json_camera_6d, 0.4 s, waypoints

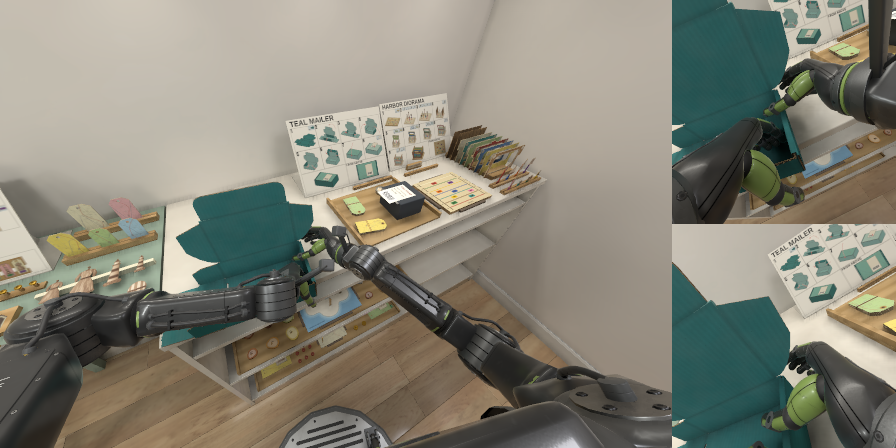R -106 63 659, -91 27 32, 6 -67 74, 77, tips 17 0 125, 21 92 125, 4 92 125, -12 93 121, -27 91 108. L -79 173 595, 29 61 74, 45 60 -66, 73, tips 15 -3 125, 21 -90 126, 4 -91 125, -12 -91 122, -28 -93 108. Base. Camera 1403, 0 -73 -69
{"right": {"position": [-0.106, 0.063, 0.659], "rotation": [-0.414, -0.693, -0.589, 0.064, -0.668, 0.741], "gripper": 0.077, "thumb": [0.017, 0.000, 0.125], "index": [0.021, 0.092, 0.125], "middle": [0.004, 0.092, 0.125], "ring": [-0.012, 0.093, 0.121], "little": [-0.027, 0.091, 0.108]}, "left": {"position": [-0.079, 0.173, 0.595], "rotation": [0.848, -0.521, 0.099, 0.446, 0.600, -0.664], "gripper": 0.073, "thumb": [0.015, -0.003, 0.125], "index": [0.021, -0.090, 0.126], "middle": [0.004, -0.091, 0.125], "ring": [-0.012, -0.091, 0.122], "little": [-0.028, -0.093, 0.108]}, "base": [0.000, 0.000, 0.000]}

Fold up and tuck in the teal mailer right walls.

{"right": {"position": [-0.104, 0.071, 0.666], "rotation": [-0.421, -0.683, -0.597, 0.064, -0.679, 0.731], "gripper": 0.073, "thumb": [-0.001, 0.004, 0.122], "index": [0.021, 0.092, 0.125], "middle": [0.004, 0.092, 0.125], "ring": [-0.012, 0.092, 0.121], "little": [-0.028, 0.094, 0.107]}, "left": {"position": [-0.080, 0.173, 0.595], "rotation": [0.848, -0.521, 0.099, 0.446, 0.600, -0.665], "gripper": 0.073, "thumb": [0.015, -0.002, 0.124], "index": [0.021, -0.090, 0.125], "middle": [0.005, -0.091, 0.125], "ring": [-0.012, -0.091, 0.122], "little": [-0.028, -0.093, 0.108]}, "base": [0.000, 0.000, 0.000]}
